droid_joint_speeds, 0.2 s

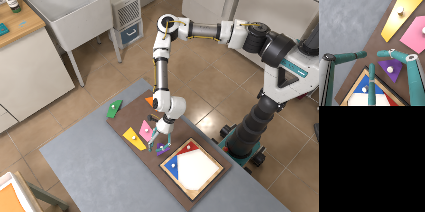R joints 93 58 -112 105 -121 53 60, 596 -263 93, 49 0 -87, -87 0 -49, 28, tips 0 -20 199, 18 10 199, -18 10 200. Torso joints 431. Base. Camera 881 90 1233, -36 -38 -85, -73 69 0

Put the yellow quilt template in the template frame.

[-0.06, -0.08, 0.09, -0.01, -0.21, 0.38, 0.79, 0.84, 0.000, 0.000, 0.000, 0.000, 0.000, 0.000, 0.000, 0.000, 0.000, 0.001, 0.000, 0.000, 0.00]
